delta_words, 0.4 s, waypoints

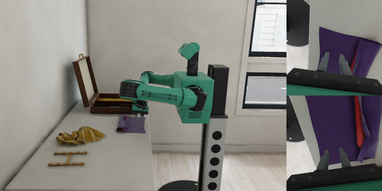R -25 635 1854, -11 99 -1, -99 -11 -1, 28. L -22 635 1674, -11 99 0, -99 -11 -2, 28. Base. Camera 686, 0 25 97, 100 -2 0

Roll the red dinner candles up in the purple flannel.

R right 26 down 32 tipright 6 L right 23 down 33 tipright 6 B500500500
